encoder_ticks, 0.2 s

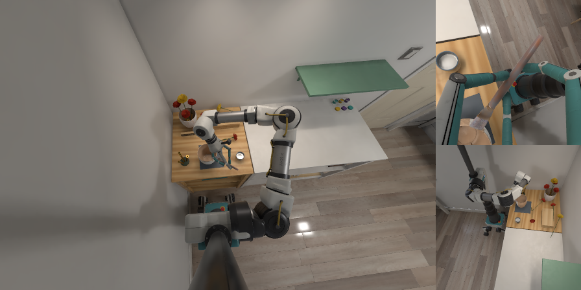R joints 113 20 -113 104 -57 103 119, 322 -92 1033, -39 -43 -81, -73 68 -2, 35, tips 0 -4 198, 26 16 199, -34 16 200. Torso joints 350. Base. Camera 71 -10 1853, 42 -3 -91, -8 -100 0
3339,2276,758,3226,1398,3214,3401,35,0,-4,198,26,16,199,-34,16,200,350,0,0,2048

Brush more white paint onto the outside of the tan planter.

3369,2265,748,3210,1438,3245,3385,37,0,14,189,24,0,197,-36,6,199,350,0,0,2048
